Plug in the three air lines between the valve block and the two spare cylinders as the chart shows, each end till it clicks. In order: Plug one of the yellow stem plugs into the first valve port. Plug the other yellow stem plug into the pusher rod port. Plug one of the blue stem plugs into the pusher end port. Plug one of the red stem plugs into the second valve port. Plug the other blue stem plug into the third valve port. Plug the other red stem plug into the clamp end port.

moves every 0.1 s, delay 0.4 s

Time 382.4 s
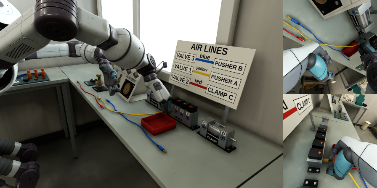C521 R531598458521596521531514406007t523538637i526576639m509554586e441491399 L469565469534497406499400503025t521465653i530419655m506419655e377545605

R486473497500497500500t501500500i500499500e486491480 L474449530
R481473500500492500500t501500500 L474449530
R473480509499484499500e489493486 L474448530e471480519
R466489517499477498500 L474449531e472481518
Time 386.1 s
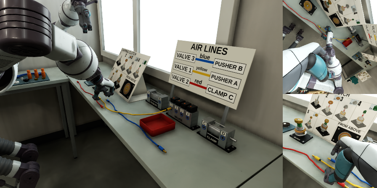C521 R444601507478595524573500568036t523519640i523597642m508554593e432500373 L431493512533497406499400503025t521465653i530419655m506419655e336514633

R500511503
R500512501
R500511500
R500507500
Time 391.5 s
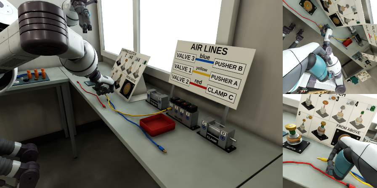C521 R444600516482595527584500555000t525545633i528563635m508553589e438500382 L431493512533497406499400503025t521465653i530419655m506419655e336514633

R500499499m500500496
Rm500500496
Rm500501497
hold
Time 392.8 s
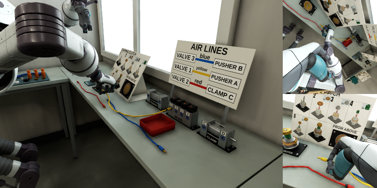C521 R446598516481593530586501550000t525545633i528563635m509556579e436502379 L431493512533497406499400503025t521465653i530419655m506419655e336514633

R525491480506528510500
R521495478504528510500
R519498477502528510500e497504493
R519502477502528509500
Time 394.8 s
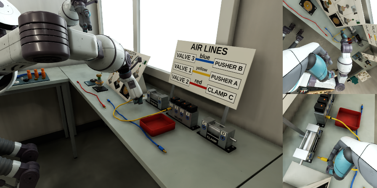C521 R494598493502578562540556428000t525545634i528563635m509556579e439506380 L431493512533497406499400503025t521465653i530419655m506419655e336514633

hold
R506499505499499501500
R512498510499498502500
R513498511
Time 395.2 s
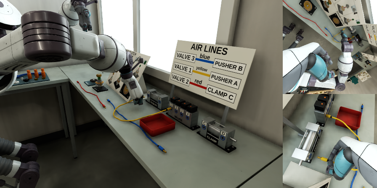C521 R494599493500579561539556427000t525545634i528563635m509556579e439506381 L431493512533497406499400503025t521465653i530419655m506419655e336514633

R510500507
R507499504500500500500
R504499502
R504499502
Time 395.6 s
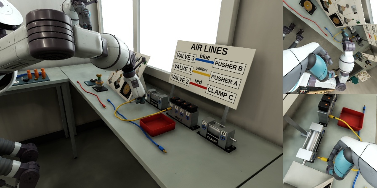C521 R497599496497580560539556427000t525545634i528563635m509556579e441505384 L431493512533497406499400503025t521465653i530419655m506419655e336514633

R504500502
R503500502
hold
hold
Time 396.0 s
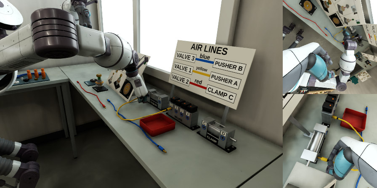C521 R500598498497580560539556427000t525545634i528563635m509556579e442504388 L431493512533497406499400503025t521465653i530419655m506419655e336514633

hold
R504501503
R507501505
R509500506
R510500506e505503509
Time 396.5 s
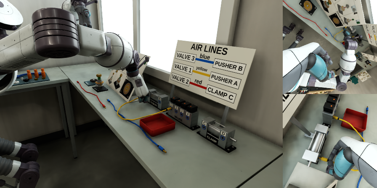C521 R501598498497580560539556427000t525545634i528563635m509556579e442504389 L431493512533497406499400503025t521465653i530419655m506419655e336514633

R511499506
R512500507
hold
hold
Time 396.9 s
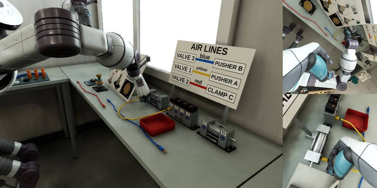C521 R502599499497580560539556427000t525545634i528563635m509556579e443504391 L431493512533497406499400503025t521465653i530419655m506419655e336514633

hold
R507500504
R504500502t502513492i503489491m500500502
R503500501t500500497i500505497m500499506
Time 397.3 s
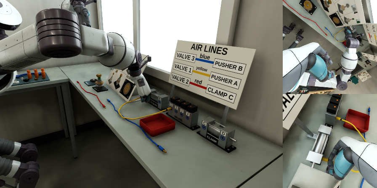C521 R504598500497580560539556427000t525545634i528564635m509556579e444504392 L430493511533497406499400502025t521465653i530419655m506419655e336514633

R502500501t499491500i498516500m500497510
R501500501t500489501i498517501m500499511
R499499499t500489502i498514502
R495489496t500495500i499505500m500501505
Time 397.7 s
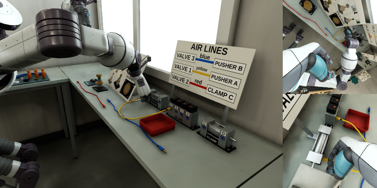C521 R503598500497580560539556427000t525545634i528564635m509556579e444504392 L430493511533497406499400502025t521465653i530419655m506419655e336514633

R491478494t500499500
R487472494499496499500i500499500
R484473495497491498500e491494487
R481480497495484496500
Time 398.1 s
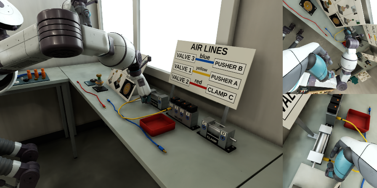C521 R504598501497580560539556427011t524536633i526581635m509554591e444504392 L431494512533497406499400503025t521465653i530419655m506419655e335514633

R479488499494477495500
R477492500494472493500
R476493500494471492500
R475495500495471491500
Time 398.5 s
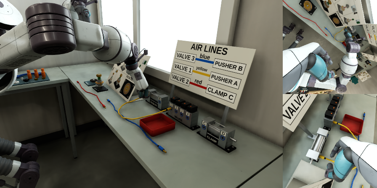C521 R500589498496580559542555428013t524535633i526582635m509554593e440501386 L431493512533497406499400503025t521465653i530419655m506419655e336514633

R475497500496471491500e491507481
R476498500497471490500e491513478
R476500499498471490500e489513475
R475503499500471490500e488515475
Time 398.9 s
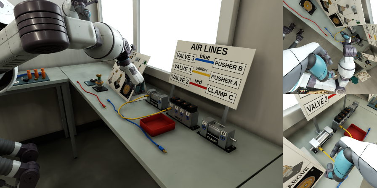C521 R490584497485586549570544443013t524535633i526581635m509554593e436499381 L431494512533497406499400503025t521465653i530419655m506419655e336514633

R474507499501472490500e488519475
R474514499502472490500e488525473
R474522499503471490500e488530474
R475528498504472491500e487533474
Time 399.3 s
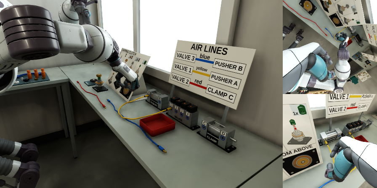C521 R478583496480592534594527481013t524535633i526581635m509554593e433503372 L431493512533497406499400503025t521465653i530419655m506419655e336514633

R477530498505474492500
R482525498505479494500
R487518498503485496500
R493510499502492498500
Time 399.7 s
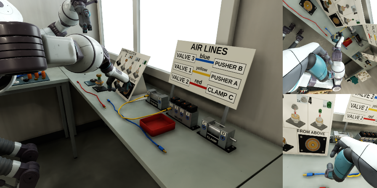C521 R467589495482594527597512523013t524535633i526581635m509554593e428512362 L431493512533497406499400503025t521465653i530419655m506419655e335514633

hold
hold
hold
R498504510
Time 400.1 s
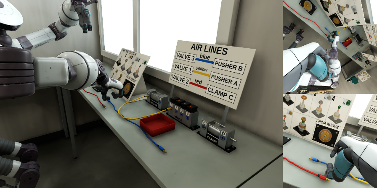C521 R459599494483595527585501552013t524535633i526581635m509554593e424522354 L431493511533497406499400503025t521465653i530419655m506419655e336514633

R495508520
R494511525
R495512523500499501500
R496512514
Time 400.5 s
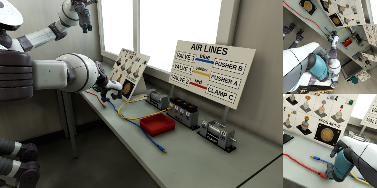C521 R458600494483595527584500554013t524535633i526581635m509554593e423523354 L431493512533497406499400503025t521465653i530419655m506419655e336514633

R498512506
R499512501
R499511500
R500507500
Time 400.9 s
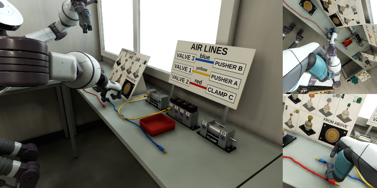C521 R456603502482595527584500555013t524535633i526581635m509554593e431518364 L431493512533497406499400503025t521465653i530419655m506419655e336514633

hold
hold
hold
R500504500t500501501i500499501
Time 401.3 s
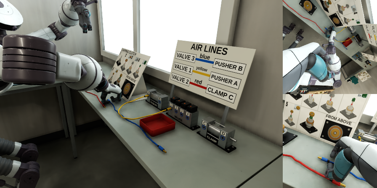C521 R455609504481594527583501555012t524535633i526581635m509554593e433518366 L431493511533497406499400503025t521465653i530419655m506419655e336514633

R500505500t500504501i501496501
hold
R501504500i501495500
Ri500495500
R501505500t499502500i500495500
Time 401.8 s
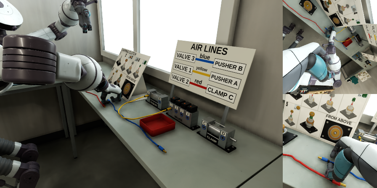C521 R455609504481594527583501555012t524535633i526581635m509554593e433518366 L431493512533497406499400503025t521465653i530419655m506419655e336514633

Ri500495500
R500504500t499503500i500495500
Rt499503501
Rt499504501i500496501
